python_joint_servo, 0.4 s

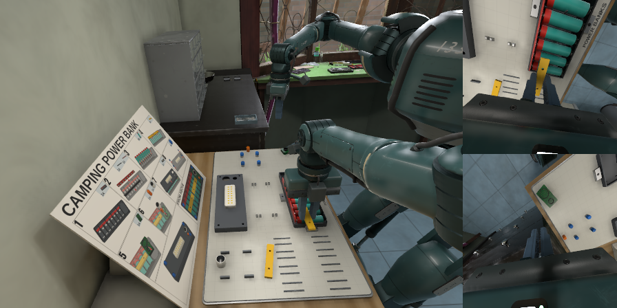R joints 118 74 -124 126 -88 80 -111, 353 -312 137, 0 0 -100, 35 94 0, 6. L joints 90 35 -108 118 -99 73 -5, 360 103 56, -1 -1 -100, -100 -1 1, 15. Torso joints 342. Base. Camera 530 539 499, 0 -86 -52, -100 3 -5
right.servo_j([2.061, 1.297, -2.160, 2.192, -1.530, 1.401, -1.929])
right.gripper.move(0.006)
left.servo_j([1.569, 0.606, -1.888, 2.063, -1.721, 1.282, -0.086])
left.gripper.move(0.015)
torso.move(0.342)
base.move(0.000, 0.000, 0.000)

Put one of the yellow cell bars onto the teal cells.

right.gripper.move(0.008)
left.servo_j([1.537, 0.465, -1.862, 2.032, -1.734, 1.289, 0.011])
left.gripper.move(0.000)
